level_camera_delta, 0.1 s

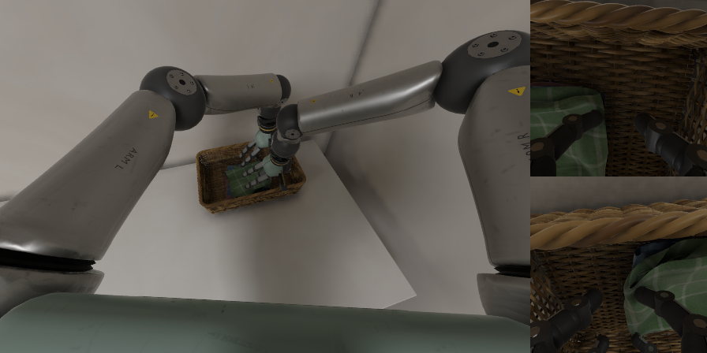R 27 550 427, -11 96 27, -96 -3 -27, 29, tips 0 -24 145, 23 103 129, 0 22 146, -23 103 129. L 5 552 522, -2 100 -1, 96 2 26, 28, tips 0 24 145, 23 -102 129, 0 -22 146, -23 -103 129. Base. Camera 613, 0 79 61, 100 0 0

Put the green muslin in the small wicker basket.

R510501503500501498501t500500500i500500500m500500500r500500500 L510500503500500498501t500501500i500500500m500499500r500500500 B500500500
